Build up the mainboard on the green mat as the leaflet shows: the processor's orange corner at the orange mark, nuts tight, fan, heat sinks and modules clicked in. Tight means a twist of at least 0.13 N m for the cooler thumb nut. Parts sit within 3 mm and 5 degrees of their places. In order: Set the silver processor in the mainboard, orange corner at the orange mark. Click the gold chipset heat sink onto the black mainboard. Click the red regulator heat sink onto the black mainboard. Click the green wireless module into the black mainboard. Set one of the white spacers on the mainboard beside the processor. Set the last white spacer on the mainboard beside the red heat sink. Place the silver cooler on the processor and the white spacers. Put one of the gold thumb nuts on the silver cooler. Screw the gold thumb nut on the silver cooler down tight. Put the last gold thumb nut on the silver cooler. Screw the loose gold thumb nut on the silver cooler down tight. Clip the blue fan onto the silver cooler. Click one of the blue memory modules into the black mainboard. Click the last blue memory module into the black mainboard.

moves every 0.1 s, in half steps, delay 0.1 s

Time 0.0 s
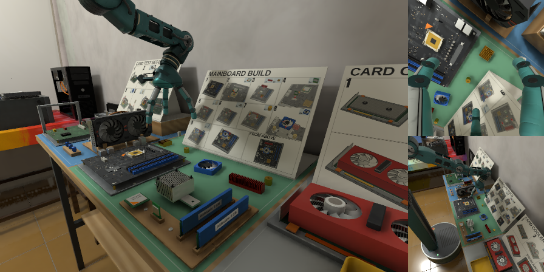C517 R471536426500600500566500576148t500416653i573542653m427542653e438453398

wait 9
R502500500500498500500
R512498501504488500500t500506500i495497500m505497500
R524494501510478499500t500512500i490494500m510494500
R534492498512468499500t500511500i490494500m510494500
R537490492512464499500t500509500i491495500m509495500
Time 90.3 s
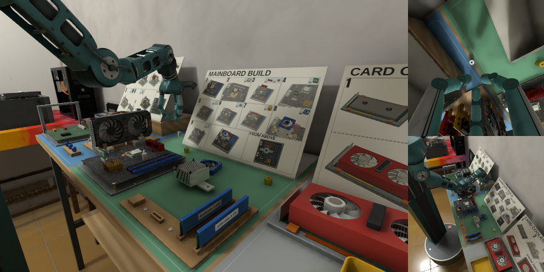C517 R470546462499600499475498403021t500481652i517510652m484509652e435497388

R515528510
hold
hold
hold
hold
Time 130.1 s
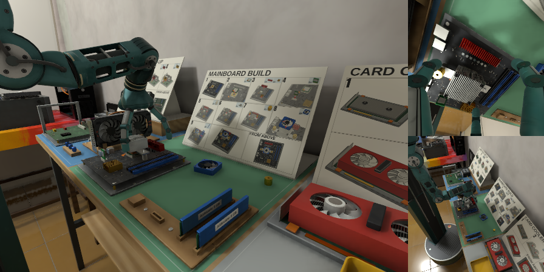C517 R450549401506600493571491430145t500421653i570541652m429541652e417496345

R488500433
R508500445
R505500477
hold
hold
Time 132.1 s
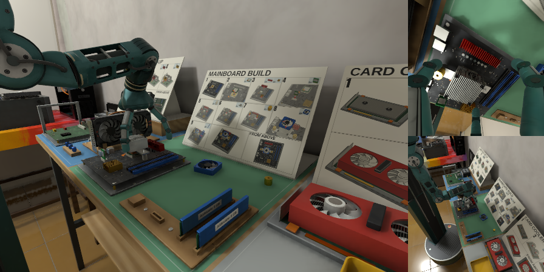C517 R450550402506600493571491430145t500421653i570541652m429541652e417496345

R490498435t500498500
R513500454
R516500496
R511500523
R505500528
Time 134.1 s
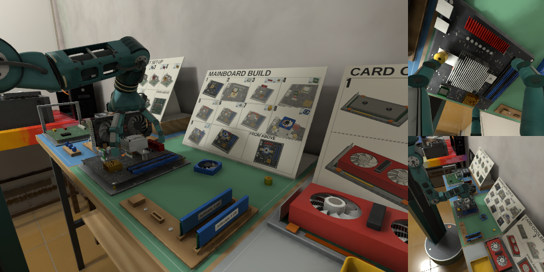C517 R448550395505600493572491431146t500419653i570541652m429541652e412497339

R521498524
R528500513
R531500505t500504501
R529500507t500506501
R516500514t500507502
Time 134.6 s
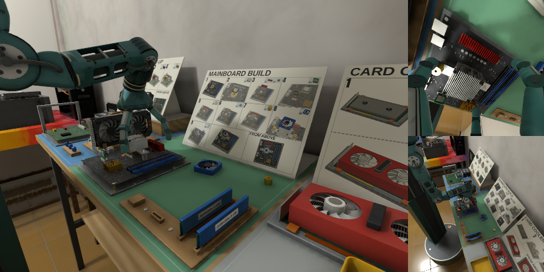C517 R453550400506600494571491431148t500416652i570541652m429541652e416496343

R474500517t500503501
R436500505t500499500
R452500465
R490500435
R513500454
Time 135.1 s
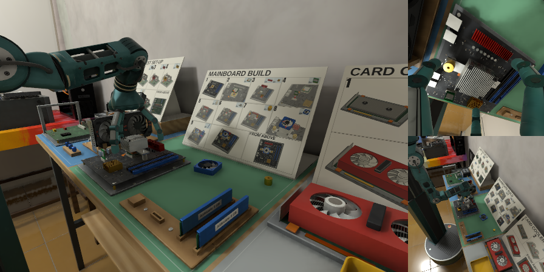C517 R446550397506600493571491430146t500419652i570541652m429541652e413497341

R516500496
R511500523
R505500528
R511498529
R521498524
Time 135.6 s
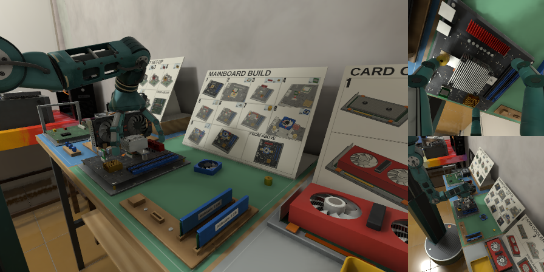C517 R448550397506600493572491431147t500417652i570541652m429541652e412497340

R528500513
R531500505t500504502
R529500507t500506502
R516500514t500507502
R474500517t500503501
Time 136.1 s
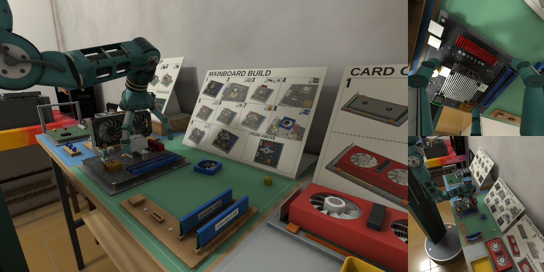C517 R454550400506600494571491430146t500419653i570541652m429541652e417496344

R436500505t500499500
R452500467
R488500433
R508500443
hold
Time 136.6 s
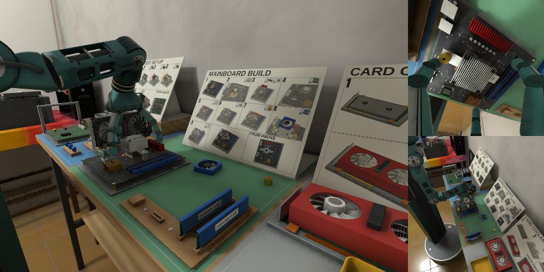C517 R447550393506600494571491430146t500419653i570541652m429541652e411497338

hold
hold
hold
hold
R505498507
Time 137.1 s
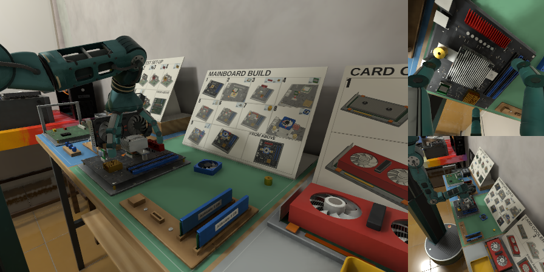C517 R447550393506600494571491430146t500419653i570541652m429541652e410497337

R510498519
R511500525
R507502525
R513500527
R521498524t500501500
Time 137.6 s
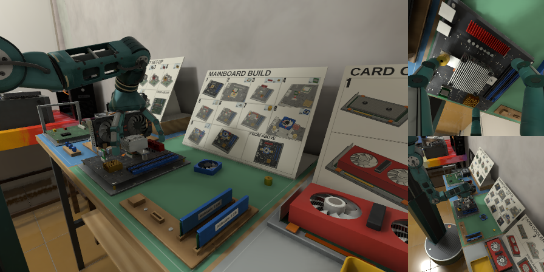C517 R448550397506600493572491431147t500417652i570541652m429541652e413497340

R528498513
R531500505t500505501
R525502505
R514500513t500506501
R474498515t500502500
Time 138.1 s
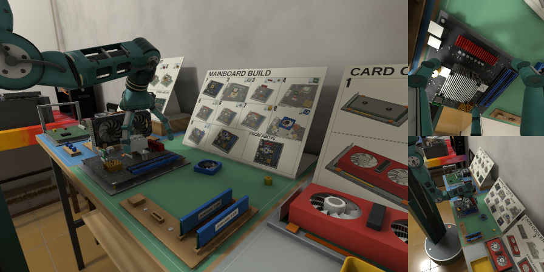C517 R454550400506600494571491430146t500419652i570541652m429541652e417496344

R438500507t500499500
R452500467
R488500435
R511500452
R515500494
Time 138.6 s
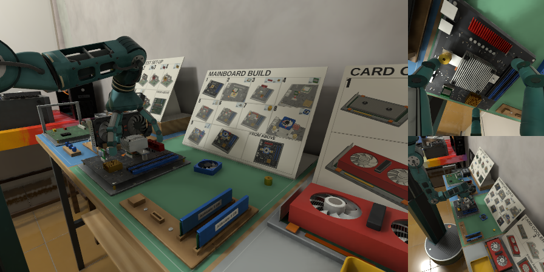C517 R447550394506600494571491430146t500419652i570541652m429541652e411497338

R513500523
R507500529
R511498529
R521500524
R528500513
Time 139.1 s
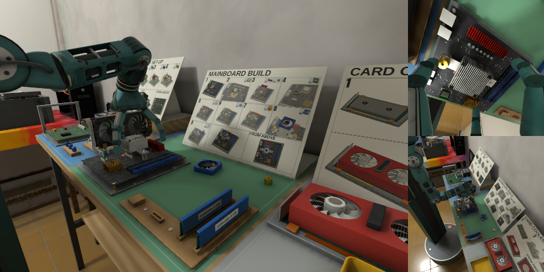C517 R449549398506600494572491431148t500416651i570541652m429541652e413496341

R531500505t500504502
R527500507t500506502
R516500512t500507502
R474498517t500502501
R436500507t500499500
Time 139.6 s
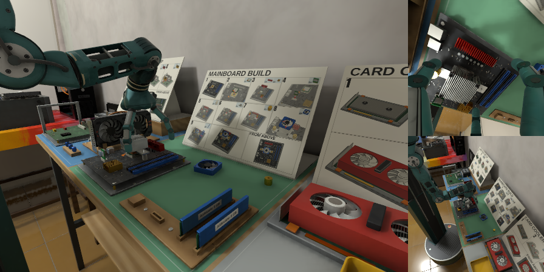C517 R455550401506600494571491430145t500420653i570541652m429541652e418496345

R452500467
R490500433
R515500454
R520500498
R515500522
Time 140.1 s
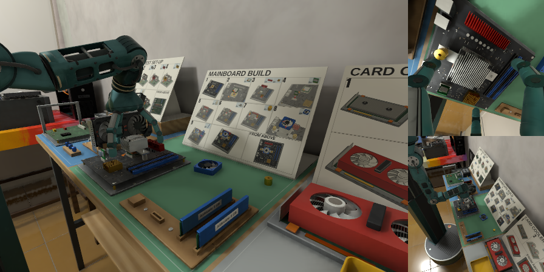C517 R447549393506600494571491430146t500419653i570541652m429541652e411497338

R509500525
R513500527
R523500526
R528498515
R531498507t500506501
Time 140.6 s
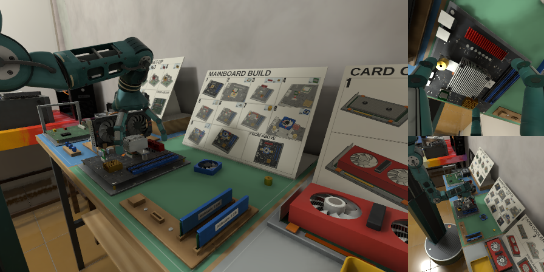C517 R449550398506600493573491432148t500414651i570541652m429541652e414496342

R527500509t500508502
R516500516t500510503
R474500517t500504501
R436500507t500499500
R452500467
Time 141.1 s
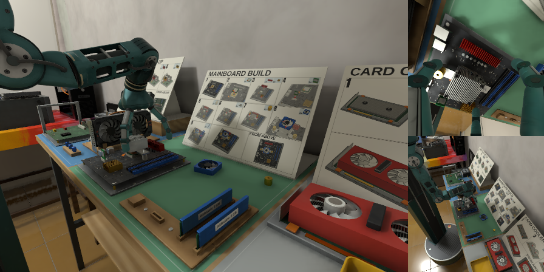C517 R450550402506600493571491430144t500421653i570541652m429541652e417496345

R490500435
R515500454t500499500
R520500498
R515500522
R507500525
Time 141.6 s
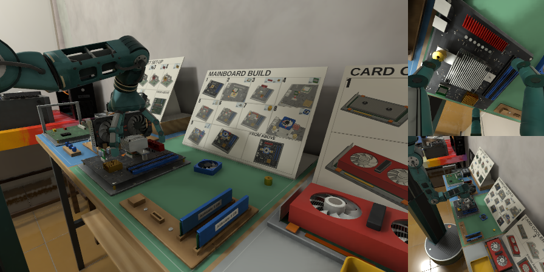C517 R448549394506600494571491430146t500419653i570541652m429541652e412497339

R513498529
R523500526
R530500519
R534498512
R530500513t500508502
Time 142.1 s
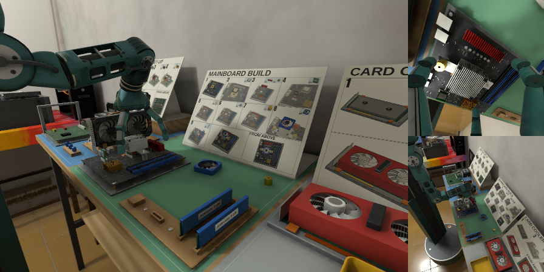C517 R451550399506600494573491432148t500411650i570541652m429541652e415496343

R518500516t500509503
R474500517
R436500505t500500501
R450500468
R488498435t500498499
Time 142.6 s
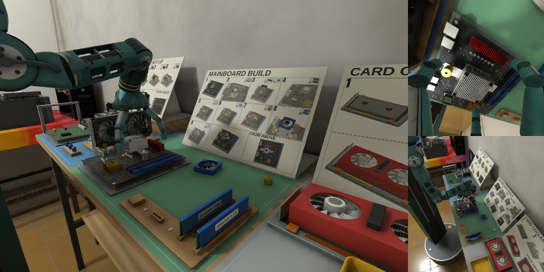C517 R447550401506600493571491430145t500420653i570541652m429541652e415496343

R508500445
hold
R502500498
hold
R498496502t500504500i497498500m503498500
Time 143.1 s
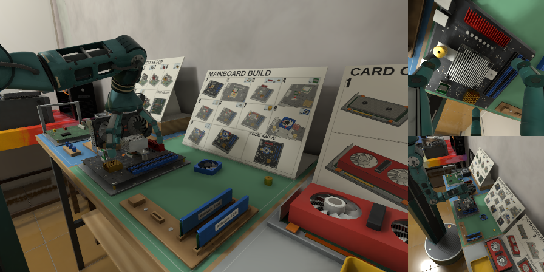C517 R447549392506600494571491430146t500418652i570541652m429541652e410497337

R500478500t500509500i492495500m508495500
R500456498t500512500i489494500m511494500
R496452498t500510500i489494500m511494500
R490458501502500500500t500507500i489494500m511494500
R486464502504500500500t500505500i489494500m511494500
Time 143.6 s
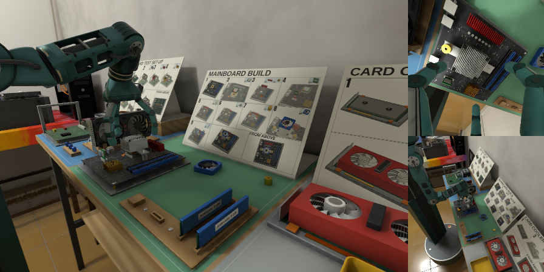C517 R446541392506600494571491430119t500431652i558534652m441534652e410497337

R482466500506500499500t500505500i489494500m511494500
R480466500506498499500t500506500i489494500m511494500
R482464498506498499500t500508500i489494500m511494500
R482464498506498497500t500509500i489494500m511494500
R482466498506498497500t500509500i490494500m510494500
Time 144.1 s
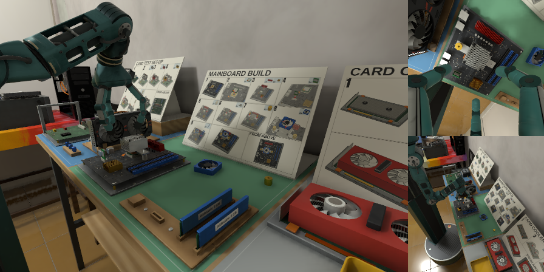C517 R442532392508600500572494431088t500441652i542525652m457525652e408497336

R480466500506498499500t500509500i490494500m510494500
R480466500506498499500t500509500i490494500m510494500
R482466502506498497500t500512500i490494500m510494500
R484466504508498497500t500512500i490494500m510494500
R483464506508496497500t500512500i490494500m510494500
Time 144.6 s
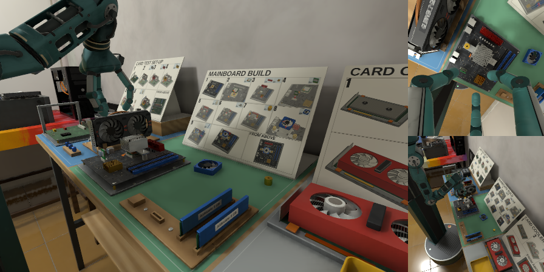C517 R437523393510599506573496432056t500456652i528516652m472516652e407497334

R483466508508496497500t500512500i492495500m509495500
R483470512508496497500t500512500i496498500m504497500
R482476514508496499500t500512500i497498500m503498500
R482496514500496502500t500503499i494497498m506497498
R483520514493496505500t500514494i479488489m521488489
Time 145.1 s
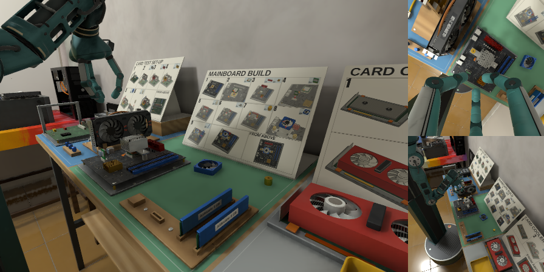C517 R433515395512599512575499434031t500473652i519511652m481511653e407497334

R491534513491498505500t500504500i500500501m500500501
R498536514490498503500t500510497i492495495m509495495
R502536518492500503500t500495503i511506505m489506505
R504534520492500503500t500497502i507504503
R508534521494500501500
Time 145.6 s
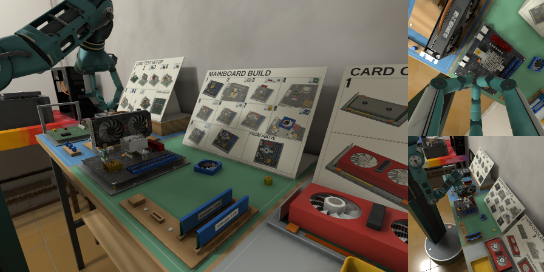C517 R431524400508600504576497435014t500481651i512507650m488507650e408497336

R508532521494498499500
R508532521494500499500
R510530521494500499500
R510532521494500499500
R510532521496498498500
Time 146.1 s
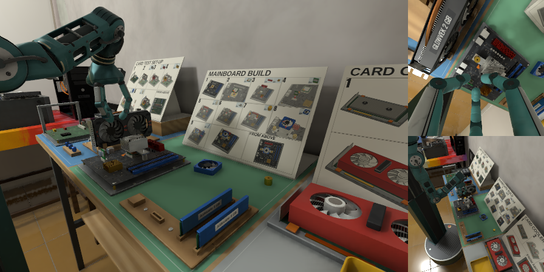C517 R433533405509600498577492436025t500479653i517510652m482510652e411497341

R510532519496498496500
R510534517494498497500
R508534517494500497500
R508536513494500497500
R505536511496498498500
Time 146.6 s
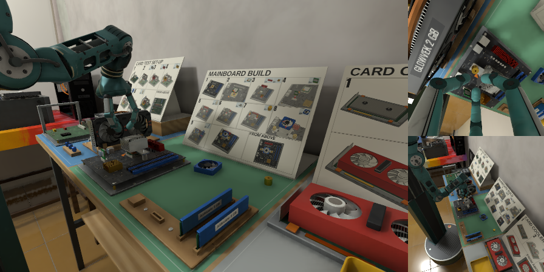C517 R436542410511599492577486438025t500479653i517510652m482510652e413496346

R505538506496498498500
R502538502
R500534500
R500522500
hold
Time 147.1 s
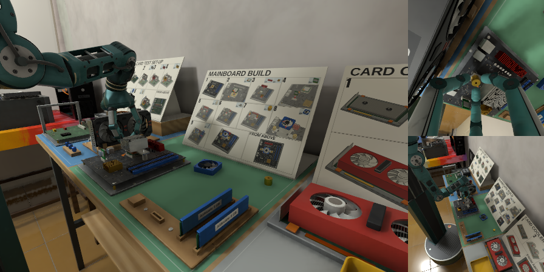C517 R436551411512599489577484439024t500479653i518510652m483510652e414496347

R502502498
hold
Rt500503500i498499500m501499501
Rt500505500i496497500m503498501
Rt500505500m504498500
Rt500505500i495497500m505497500
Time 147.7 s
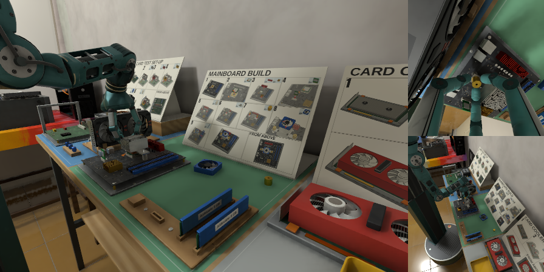C517 R436551411512599489577484438021t500481653i516509653m484509653e414496347

Rt500505500i495497500m505497500
Rt500503500i500500499m501500500
Rt500513493i484491490m517490489
Rt500525484i469482475m531482474
Rt500533475i460477462m540477460
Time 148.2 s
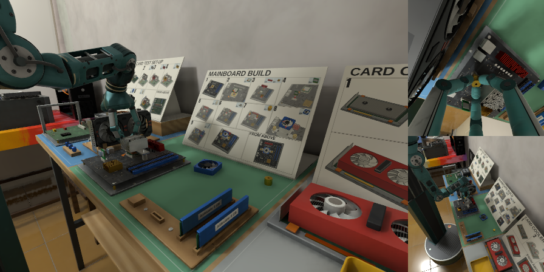C517 R436551411512599490577484439013t500486653i513508652m487508653e414496347

Rt500531477i461478463m539478462
Ri462478464
Rt500530479
Rt500529479
hold
R500498498500508500500
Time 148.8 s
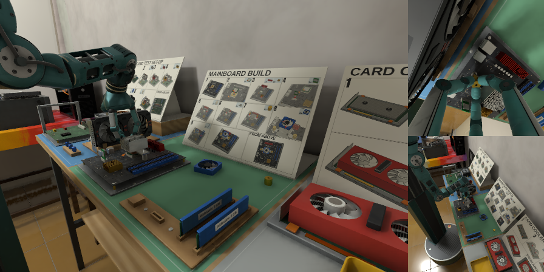C517 R436552411512599490577484439010t500488651i511507651m487507652e414496347

R500498498500520500500
R502498498500528500500
R502498500500530500500
R502498500500532500500i463479465m540477461
R500496500500532500500
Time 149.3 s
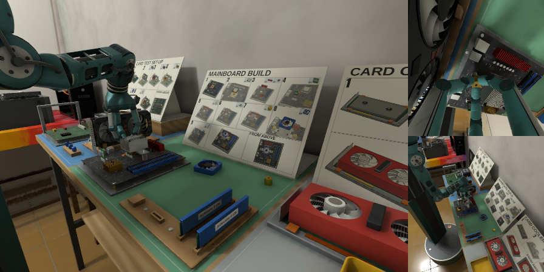C517 R437552411509599487564484425010t500488651i511506651m487507652e413496346

R500496500500522500500i463480465m539478462
R500498498500510500500i463480465m540478462
R500498498502504500500t500528480i463480465m540477461
Ri463480465
Rt500526482i464481467m539478463
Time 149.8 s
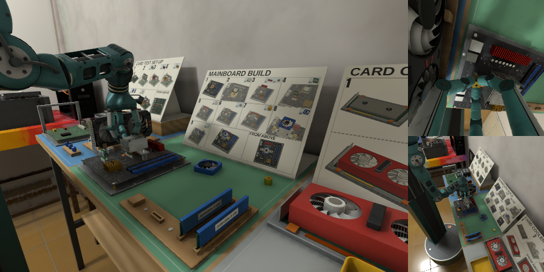C517 R437552411508599486554484418009t500489650i511506651m487508653e413496345

Rt500514492i480490487m522488486
R500498496500502500500t500500499i499500500m501500500
R500498496500500500500t500499500i501500500m499500500
R500498496500498500500t500499500i501501500m499500500
R500500496500492500500t500499499i502501499m499501499
R500500496500482500500t500497499i503501499m498501499
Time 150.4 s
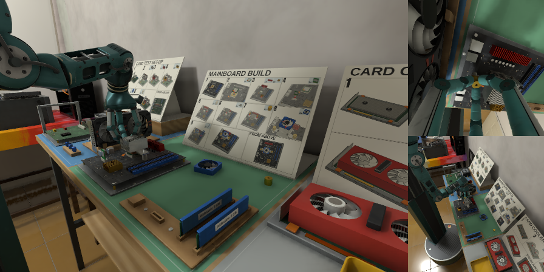C517 R437551411509599486555484418014t500486651i512507652m484509653e413496345

R500500496500474502500i503502499m497502499
R500500498500472502500t500497500m498501500
R500500500500472500500t500499501i502501500
R500500500500472500500i501500500
R500500498500480500500t500499501i501501501
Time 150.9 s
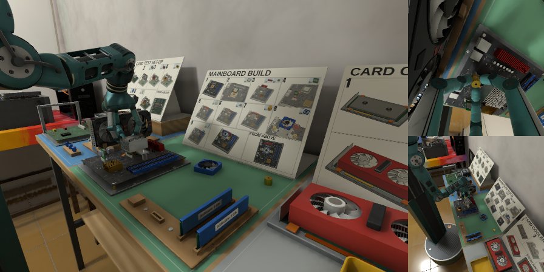C517 R437551411511599489571484432021t500483650i516509651m482510652e413496346

R500500500500490500500
Rm499501500
hold
hold
Rt500500501i498499500m501499500
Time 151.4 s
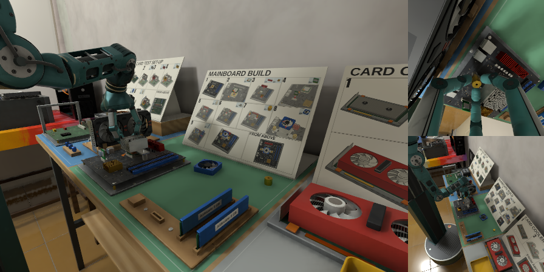C517 R436551411512599490577484439021t500482651i517510652m483510652e414496347

Rt500502501i496498500m503498500
Rt500503501
Rt500504500i496498500m503498500
Rt500504500i496498500m504498500
Rt500501500i499500500m500500501
Rt500513494i484491490m516491491
Rt500525484i470483475m530483476
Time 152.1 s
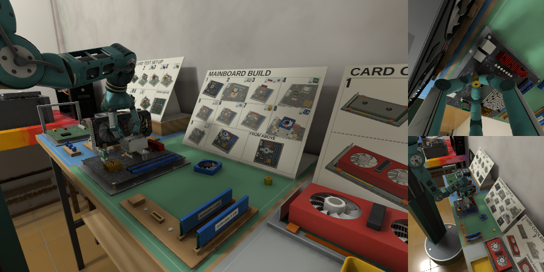C517 R436551411512599490577484439015t500485653i513508653m486508653e414496347

Rt500533476i461478462m539478462
Rt500531477i462478464m538478464
Rt500530478m537479465
Rt500529479
hold
R502496498500502500500
R502496500500512500500
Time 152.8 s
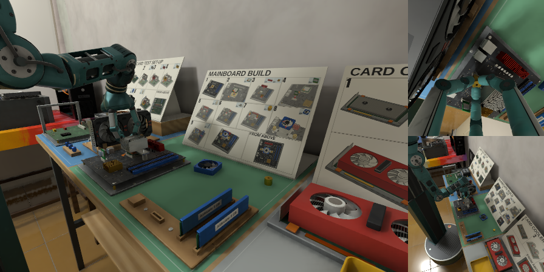C517 R436552411512599490577484439010t500488651i512507651m488507651e414496347

R502498500500524500500
R502496500500530500500
R502496500500530500500
R502498500500530500500
R500498498500530500500t500528480i464480466m538478464
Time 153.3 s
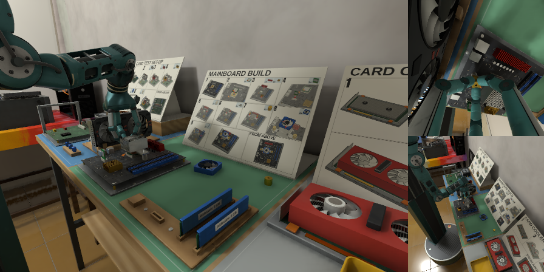C517 R437552411509599488564485425009t500488650i510506651m487508652e413496346

R500496498500520498500
hold
R498498496
Rt500527481i465481466
Rt500521487i472485477m532482475
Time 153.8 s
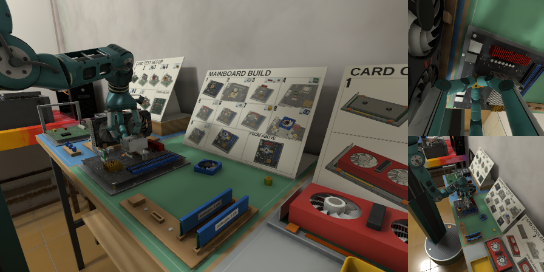C517 R437552411508599486554484417009t500489650i510506651m486508652e413496345

R498498496500500500500t500508496i489494494m512493494
Rt500499500i501500500m500500501
R498498496500498500500t500499500m499500500
R498498496500494502500t500499499i501501499m499501499
R500500496500486502500t500498499i501501499m499501499
R500500496500478500500i501501499m498501499
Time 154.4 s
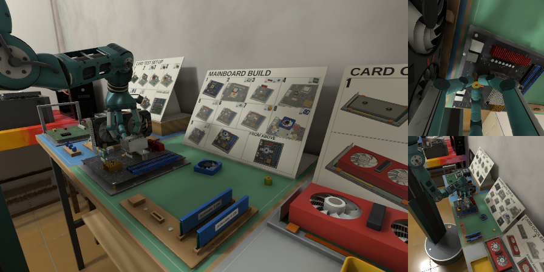C517 R437551411509599487556484418014t500486651i512507652m484509653e413496345

R498500496500474500500t500498500
R498500498500472500500m499500500
R500500498500472500500
R500500498500474500500i500500499
R500500500500484500500
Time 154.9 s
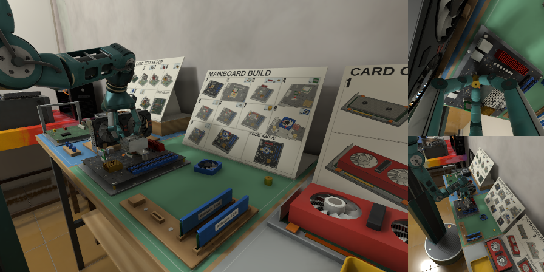C517 R437551411512599490574484435018t500484650i514508651m482510652e413496346

R500500500t500501500
Ri499499500
Rt500501500
Ri498499500
Rt500500502i503502501m503498500
hold
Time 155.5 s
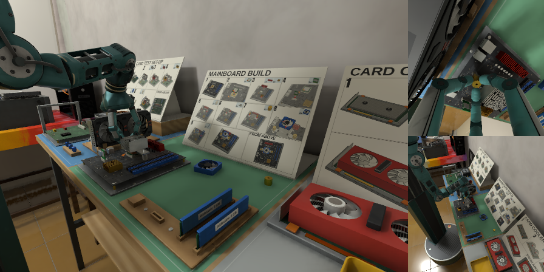C517 R436551411512599490577484438018t500485650i514508651m483510652e413496347

Rt500501502
Rt500503501m503498501
Rt500499500m499500500
Rt500510494i486492493m513492492
Rt500520487i474485483m525485481
